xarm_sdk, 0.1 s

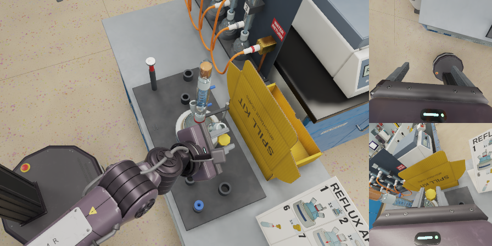R 611 -440 333, 85 12 -52, -13 -90 -41, 28. L 436 340 273, 0 0 -100, 0 -100 0, 110. Camera 390 -617 938, 24 39 -89, 87 -50 1
right.set_servo_cartesian([611.2, -439.9, 333.1, -141.5, -48.2, -38.9])
right.set_gripper_position(219)
left.set_servo_cartesian([436.0, 340.4, 273.4, -179.9, 0.1, 0.0])
left.set_gripper_position(850)

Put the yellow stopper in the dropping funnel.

right.set_servo_cartesian([627.2, -424.8, 343.8, -139.5, -47.2, -40.4])
right.set_gripper_position(3)
left.set_servo_cartesian([436.4, 340.7, 273.1, -180.0, 0.1, 0.0])
